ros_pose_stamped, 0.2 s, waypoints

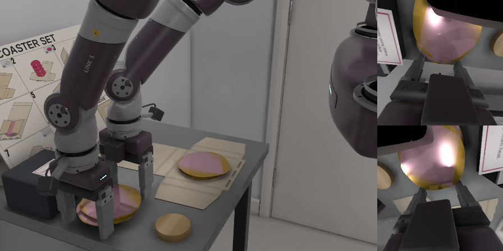R 514 78 875, 0 1 -100, 99 -17 0, 75. L 531 208 874, 0 -1 -100, -99 15 0, 75. Base. Camera 165 723 1340, 29 -86 -42, -95 -32 0
right_pose: {position: {x: 0.5137, y: 0.0778, z: 0.8746}, orientation: {x: -0.764, y: -0.646, z: -0.003, w: 0.004}}
right_gripper: {position: 0.0746}
left_pose: {position: {x: 0.5315, y: 0.2079, z: 0.8740}, orientation: {x: 0.650, y: -0.760, z: 0.003, w: 0.005}}
left_gripper: {position: 0.0749}
base: {forward: 0.0000, left: 0.0000, turn_left: 0.000}

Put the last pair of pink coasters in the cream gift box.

right_pose: {position: {x: 0.5160, y: 0.0922, z: 0.8743}, orientation: {x: -0.763, y: -0.646, z: -0.002, w: 0.004}}
left_pose: {position: {x: 0.5315, y: 0.1999, z: 0.8738}, orientation: {x: 0.650, y: -0.760, z: 0.003, w: 0.005}}
base: {forward: -0.0001, left: -0.0001, turn_left: 0.000}
